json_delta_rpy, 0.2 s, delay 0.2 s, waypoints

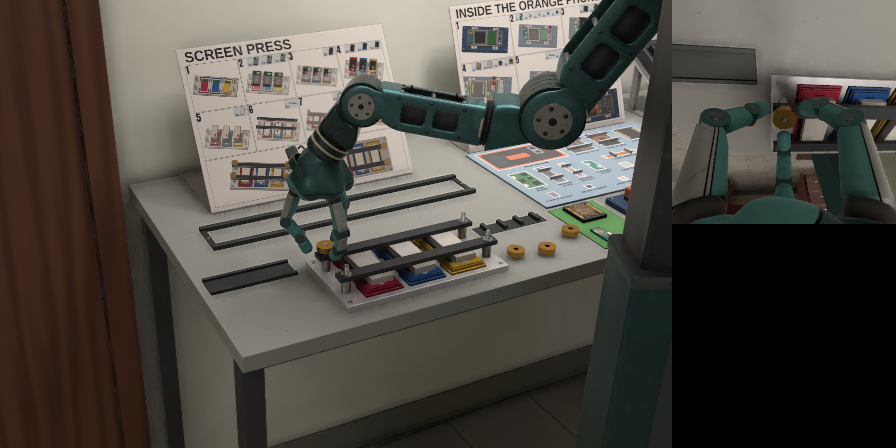R 147 483 921, 0 -7 -100, -1 -100 7, 41, tips 0 -29 153, 25 15 153, -25 15 152. Base. Camera -1077 471 1596, 89 0 -46, 0 -100 1

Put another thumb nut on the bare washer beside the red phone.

{"arm": {"position": {"x": 0.0, "y": 0.0, "z": 30.0}, "rotation": {"roll": -0.4, "pitch": -0.1, "yaw": 0.6}, "grip": 0.29, "thumb": {"thumb_x": 0.0, "thumb_y": 0.1, "thumb_z": 0.0}, "index": {"index_x": 0.7, "index_y": -0.2, "index_z": -0.3}, "middle": {"middle_x": -1.5, "middle_y": 0.4, "middle_z": 0.7}}}
